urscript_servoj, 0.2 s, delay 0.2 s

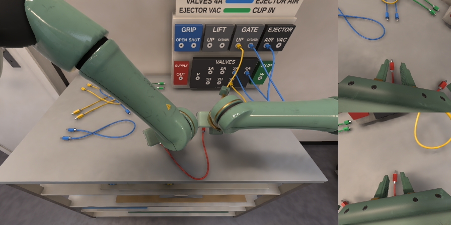R joints 94 41 -97 123 72 -96 118, 527 -144 876, 57 0 -82, -1 -100 0, 31. L joints 131 -7 -132 112 100 -78 167, 476 38 880, 52 26 -81, 44 -90 0, 31. Torso joints 250. Base. Head 0 46. Camera 184 0 1285, 69 0 -72, 0 -100 0
servoj([1.6336, 0.7112, -1.6991, 2.1390, 1.2553, -1.6757, 2.0574]) # right
rq_move(183) # right
servoj([2.2930, -0.1295, -2.3005, 1.9579, 1.7476, -1.3561, 2.9116]) # left
rq_move(184) # left
set_torso([0.250])
set_base([0.000, 0.000, 0.0000])
set_head([-0.0004, 0.8027])

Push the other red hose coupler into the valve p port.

servoj([1.5767, 0.6874, -1.7269, 2.1346, 1.1369, -1.6951, 2.1400]) # right
servoj([2.2343, -0.1431, -2.3236, 1.9511, 1.6950, -1.3652, 2.9602]) # left
set_head([-0.0005, 0.8010])
